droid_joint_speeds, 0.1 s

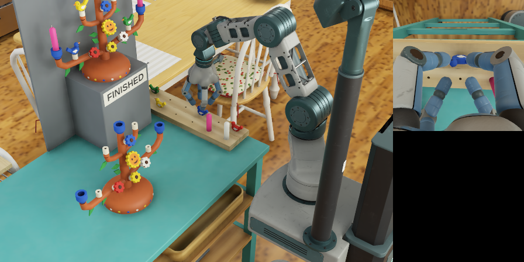R joints 55 -53 25 97 0 54 -136, 576 -155 924, 6 0 -100, -69 72 -5, 40, tips 0 -30 158, 29 0 158, 0 29 157, -29 0 157. Torso joints 574. Base. Camera -417 1143 2072, 49 -62 -62, -79 -61 -1

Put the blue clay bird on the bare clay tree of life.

[0.01, -0.01, 0.18, 0.10, 0.00, -0.28, 0.00, 0.75, 0.000, 0.000, 0.000, 0.000, 0.000, 0.000, 0.000, 0.000, 0.000, 0.000, 0.000, 0.000, 0.000, 0.000, 0.000, 0.00]
